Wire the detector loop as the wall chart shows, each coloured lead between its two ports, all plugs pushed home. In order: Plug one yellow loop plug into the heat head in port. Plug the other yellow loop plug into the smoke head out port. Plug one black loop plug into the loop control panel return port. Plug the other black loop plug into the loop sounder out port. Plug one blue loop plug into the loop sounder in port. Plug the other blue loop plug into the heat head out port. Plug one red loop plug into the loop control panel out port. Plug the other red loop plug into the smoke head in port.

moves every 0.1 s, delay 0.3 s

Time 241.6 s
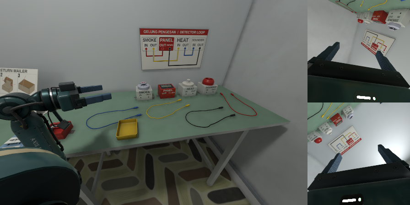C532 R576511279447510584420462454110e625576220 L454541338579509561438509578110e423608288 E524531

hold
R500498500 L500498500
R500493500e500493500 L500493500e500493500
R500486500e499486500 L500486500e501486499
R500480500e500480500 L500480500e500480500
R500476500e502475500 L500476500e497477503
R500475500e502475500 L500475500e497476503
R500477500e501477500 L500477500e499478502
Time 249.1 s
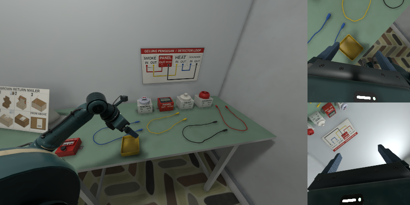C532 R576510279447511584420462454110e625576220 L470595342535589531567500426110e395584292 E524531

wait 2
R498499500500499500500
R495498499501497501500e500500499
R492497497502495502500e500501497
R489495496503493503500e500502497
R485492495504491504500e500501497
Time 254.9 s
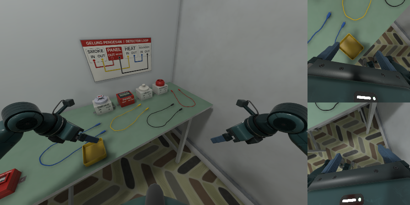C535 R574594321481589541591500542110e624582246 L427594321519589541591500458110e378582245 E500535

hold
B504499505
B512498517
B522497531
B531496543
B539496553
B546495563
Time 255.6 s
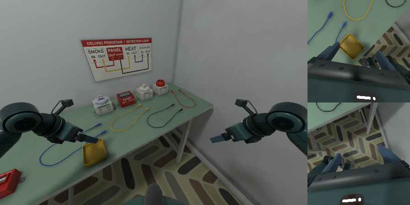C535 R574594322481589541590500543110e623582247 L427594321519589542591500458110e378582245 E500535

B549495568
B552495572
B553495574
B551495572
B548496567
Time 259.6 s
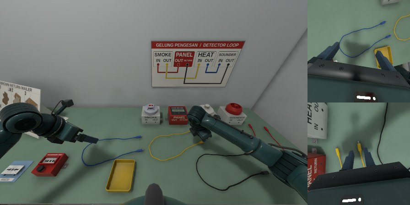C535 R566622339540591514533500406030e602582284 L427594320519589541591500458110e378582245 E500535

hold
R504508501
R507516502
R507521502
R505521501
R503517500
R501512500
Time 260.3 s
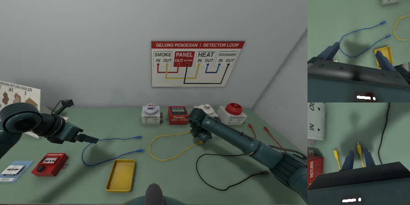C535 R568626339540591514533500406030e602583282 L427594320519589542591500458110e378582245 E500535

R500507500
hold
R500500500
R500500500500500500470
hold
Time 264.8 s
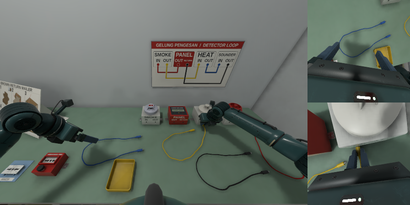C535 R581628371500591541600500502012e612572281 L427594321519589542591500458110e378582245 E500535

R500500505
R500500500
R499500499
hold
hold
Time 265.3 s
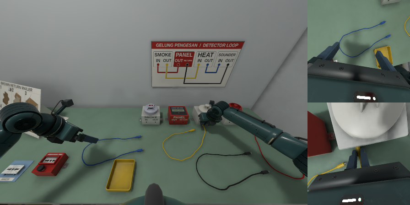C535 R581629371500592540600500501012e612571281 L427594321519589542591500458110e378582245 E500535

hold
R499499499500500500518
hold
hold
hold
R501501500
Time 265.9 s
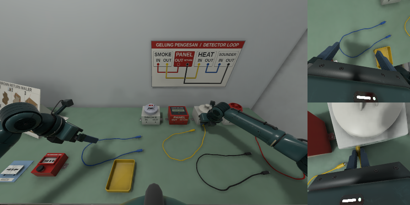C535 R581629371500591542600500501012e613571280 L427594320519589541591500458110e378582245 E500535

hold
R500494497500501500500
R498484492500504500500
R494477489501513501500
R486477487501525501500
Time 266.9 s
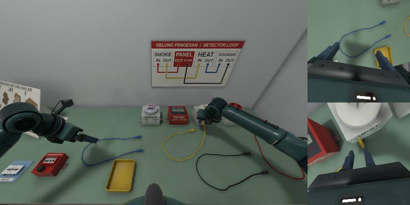C535 R575618364514590540595500467030e612571281 L427594320519589541591500458110e378582245 E500535

R481515494500518500500e478509510
R490515496500508500500
R497508499500503500500
R499502500
hold
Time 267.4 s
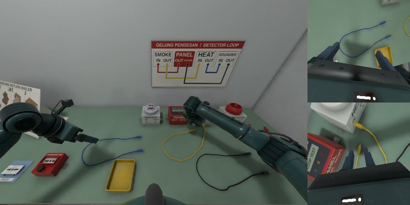C535 R561620359534590527562500421030e596576292 L427594320519589541591500458110e378582245 E500535

hold
hold
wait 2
R503508503
R506517505
R505522504499500501500
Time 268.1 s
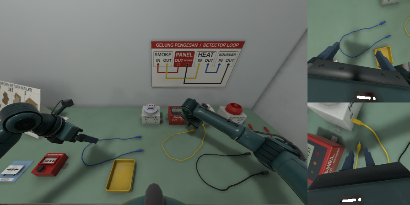C535 R560622359534590526559500420030e594577292 L427594320519589541591500458110e378582245 E500535

R504522503
R503518502500499500500
R501513501
R500507500
R499502500
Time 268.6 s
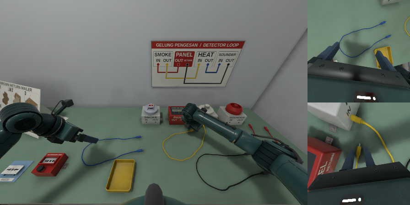C535 R562631361534591525559500420030e593580291 L427594320519589541591500458110e378582245 E500535

hold
R500500500500500500470
hold
hold
hold
hold
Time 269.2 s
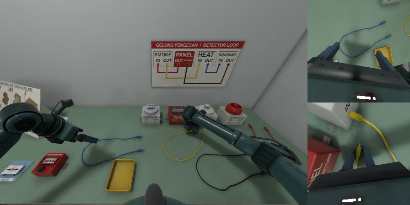C535 R562634361534591525560500420029e593581291 L427594320519589541591500458110e378582245 E500535

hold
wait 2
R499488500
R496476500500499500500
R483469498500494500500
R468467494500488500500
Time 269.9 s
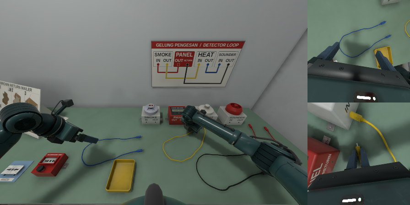C535 R562634361534591525560500420012e593581291 L427594320519589541591500458110e378582245 E500535

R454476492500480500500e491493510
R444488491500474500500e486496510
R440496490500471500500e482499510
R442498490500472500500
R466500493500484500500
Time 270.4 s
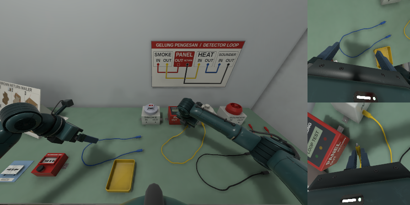C535 R549619359528591531574500432011e591577294 L427594320519589542591500458110e378582245 E500535

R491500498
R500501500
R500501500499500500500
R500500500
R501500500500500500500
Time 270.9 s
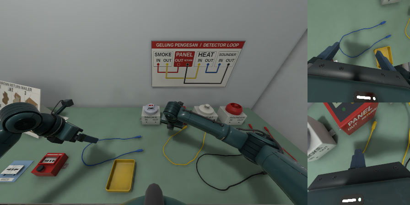C535 R527618355516590540593500463000e584577297 L427594320519589541591500458110e378582245 E500535

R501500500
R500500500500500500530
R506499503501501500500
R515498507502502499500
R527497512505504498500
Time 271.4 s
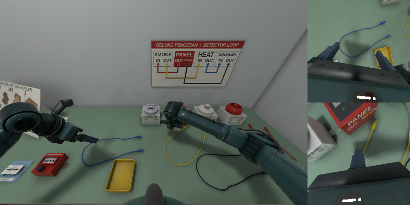C535 R527618354515591539593500463000e584577297 L427594320519589542591500458110e378582245 E500535

R536497516508507496500
R540500517509509495500
R539503517509509495500
R528509512507506497500
R514513506503503498500
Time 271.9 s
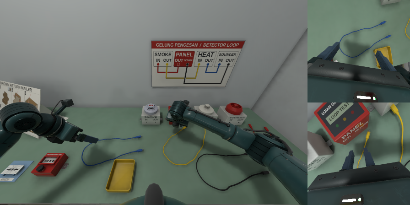C535 R538617360521587545590500457030e590576295 L427594320519589542591500458110e378582245 E500535

R505510503501501499500e501500499
hold
hold
hold
hold
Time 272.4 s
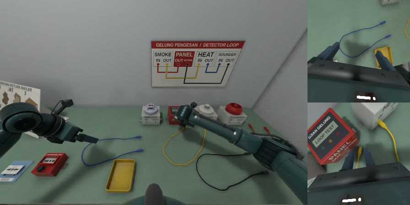C535 R550622365530581550586500449030e594577292 L427594320519589541591500458110e378582245 E500535

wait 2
R501509502500500500497
R502517504500500500497
R502522504
R502522503
R501518501
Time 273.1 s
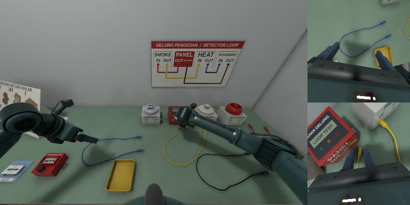C535 R551624366530581550586500449027e594578292 L427594320519589542591500458110e378582245 E500535

R500513500
R500506500
R500502500
hold
R500500500500500500473
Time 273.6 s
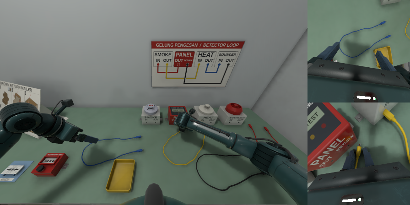C535 R551634367530581550586500449027e592581291 L427594320519589541591500458110e378582245 E500535

hold
hold
hold
hold
hold
hold
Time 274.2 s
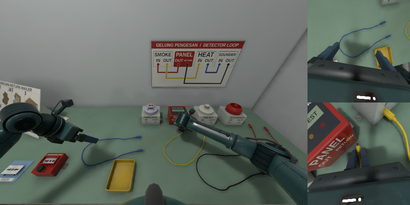C535 R551634367530581550586500449012e592582291 L427594320519589542591500458110e378582245 E500535

hold
R499488500
R496475499500499500500
R481467494500494500500e501488507
R465467488500489500500e496489510
R451477483500485500500e488495510
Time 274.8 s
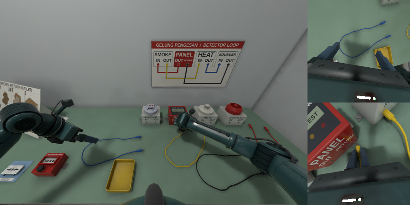C535 R551632367530581550586500449012e592581291 L427594320519589541591500458110e378582245 E500535

R442489481500482500500e482501509
R438496480500480500500e478503509
R438498480500480500500e475504509
R438502482500481500500e470504509
R442507488500483500500
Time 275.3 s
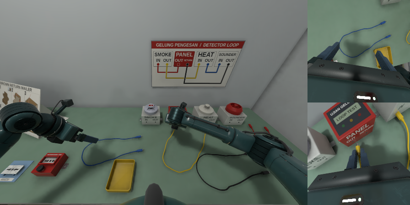C535 R531618360518581556595500469012e588578296 L427594320519589542591500458110e378582245 E500535

R461516503500489500500
R481524517
R494523522
R499516519
R501507511
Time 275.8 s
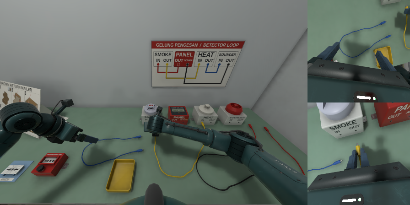C535 R501621353500581559600499501012e573580300 L427594320519589542591500458110e378582245 E500535

R501502504
R502500501500500500500
R501500500
hold
hold
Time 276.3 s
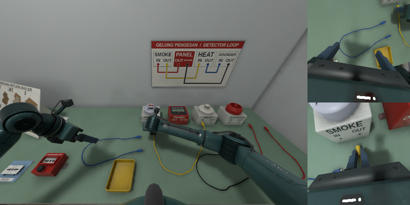C535 R499628361499581559600500501012e568582299 L427594320519589542591500458110e378582245 E500535

hold
R506499507
R511498513
R508499513
R502500511
R499500509
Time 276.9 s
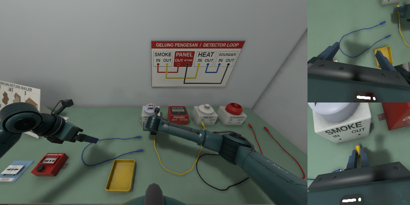C535 R500628362500581559600500501012e569581300 L427594320519589541591500458110e378582245 E500535

R500499509
R501500509e498495503
R500500510
R500500512
R500499514
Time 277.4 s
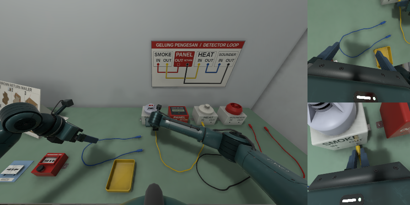C535 R502628367500581559600500501012e568580300 L427594320519589541591500458110e378582245 E500535

R501499513
hold
hold
hold
R500499505
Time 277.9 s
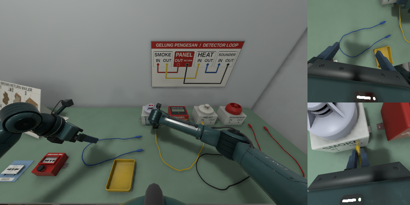C535 R501628370500582557600499501012e567579302 L427594321519589542591500458110e378582245 E500535

R500499500
R500499499
hold
hold
R500499499500500500518
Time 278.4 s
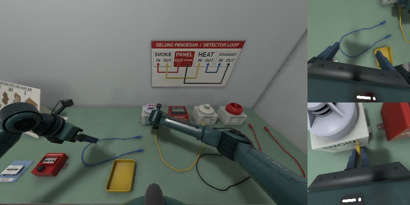C535 R502628369500581558600500501012e568579301 L427594320519589541591500458110e378582245 E500535

hold
hold
hold
hold
R500500500
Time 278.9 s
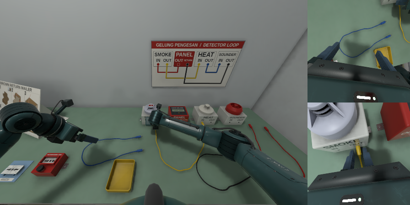C535 R502628369499581559600500501029e568579301 L427594320519589542591500458110e378582245 E500535

R501495496
R503486489
R514480482500501500500
R531479477500503500500e536494494
R546485476499508500500e542495489
R556492478498514500500e541498485
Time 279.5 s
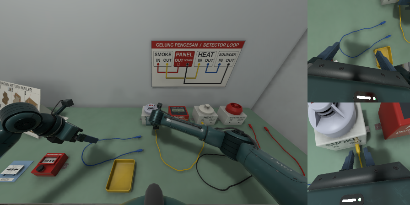C535 R502625367499581559600500501030e570579301 L427594320519589541591500458110e378582245 E500535

R561497479497520501500e538499483
R562499479496524501500
R562499480496526501500
R563499479497527501500
R562499479497527501500
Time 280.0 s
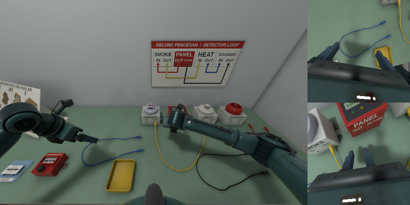C535 R531618354512583555597501477030e591577294 L427594320519589541591500458110e378582245 E500535

R562499479496527502500e529492478
R562499478497527502500e530489476
R562499478497526502500
R561499478497526503500
R561498478498527503500
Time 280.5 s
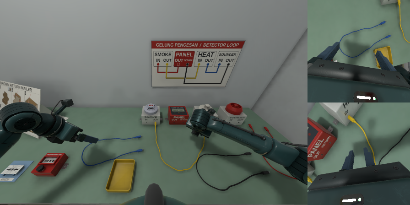C535 R565617343533586538574501433030e608576283 L427594320519589541591500458110e378582245 E500535

R559498478498525502500
R559498478499524502500
R557500480499519502500e521478470
R556503481499513502500
R544508485500507501500
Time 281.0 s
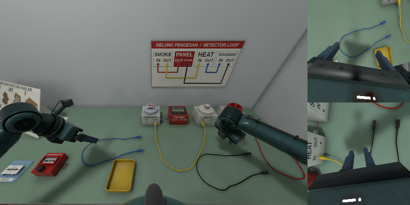C535 R599616331542589515533500406030e623569267 L427594320519589541591500458110e378582245 E500535

R527514491500503500500
R513514496
R504507499
hold
hold
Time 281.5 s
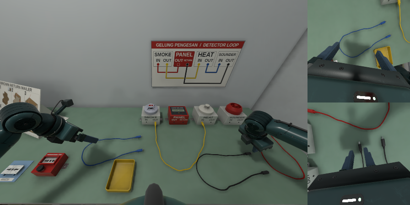C535 R621620323542591506515500401030e631560253 L427594320519589542591500458110e378582245 E500535

hold
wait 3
R502509500
R505519500
R505524500
R504524500
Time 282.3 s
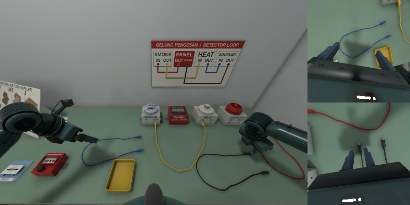C535 R622621323542590507516500401030e631560253 L427594320519589542591500458110e378582245 E500535

R502520500
R501513500
R500507500
R500502500
hold
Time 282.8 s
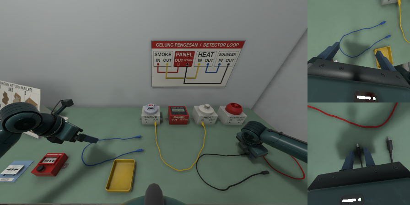C535 R624633323542591506516500401030e630563253 L427594320519589541591500458110e378582245 E500535

R500501500500500501470
hold
hold
R500501501501500500500
hold
hold
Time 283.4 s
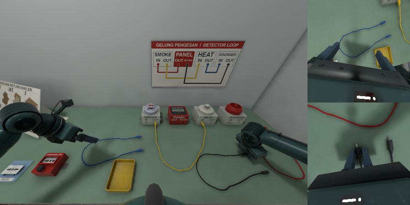C535 R624634323542591506516499401017e630564253 L427594321519589542591500458110e378582245 E500535

hold
hold
R500488501
R496475503500499500500
R482467507500494500500
R466468512500487500500
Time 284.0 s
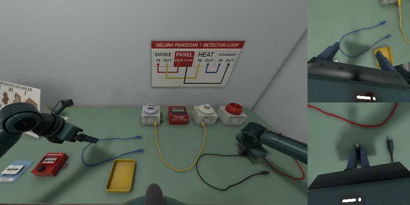C535 R624634323542591507516500401012e630564253 L427594320519589542591500458110e378582245 E500535

R452478519500477500500
R444490523499468500500e491509520
R441497524500464499500
R440498524500462500500
R438499523500461500500
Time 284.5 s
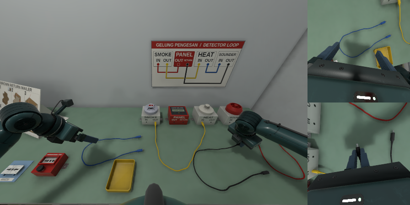C535 R607619329538591518542500409012e629563256 L427594320519589541591500458110e378582245 E500535

R438499523500462500500
R439499522500463500500
R439499522500463500500e480507526
R441503524500469500500e475508529
R447508527500478501500e470510530
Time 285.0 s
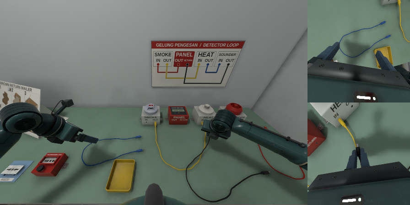C535 R573618342517591539592500460012e621570269 L427594320519589541591500458110e378582245 E500535

R464517529500488501500e472510524
R484523529
R496522525
R501515519
R502508510
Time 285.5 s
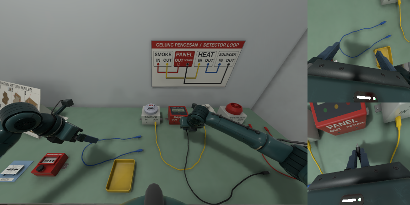C535 R547623356499591542600500502012e606575284 L427594320519589541591500458110e378582245 E500535

hold
hold
R501500500
hold
hold
hold
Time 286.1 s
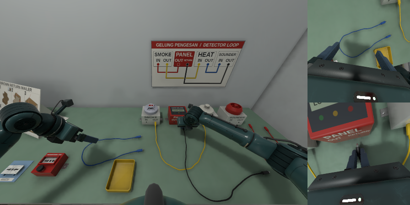C535 R546629363499591542600500501012e601578287 L427594320519589542591500458110e378582245 E500535

R505500506
R510499511
R508499511
R503500509
R500500509
R500500509
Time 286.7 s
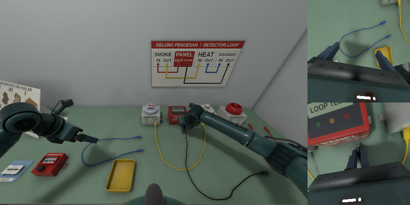C535 R549629366499591542600501501012e601577288 L427594320519589541591500458110e378582245 E500535

R500500509
R500500510
R501500513
R501500515
R500500512
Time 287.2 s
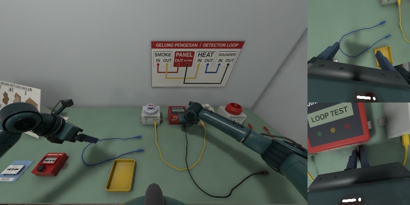C535 R549629370499591541600500501012e598577290 L427594321519589542591500458110e378582245 E500535

hold
hold
R501500505
R501500500
R500500499
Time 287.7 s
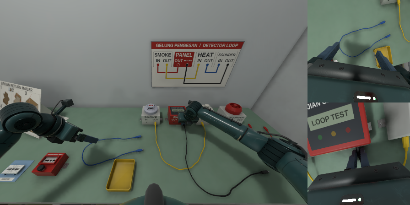C535 R549629372499592540600500501012e597577292 L427594321519589542591500458110e378583246 E500535

hold
hold
hold
R500500499500500500518
hold
hold
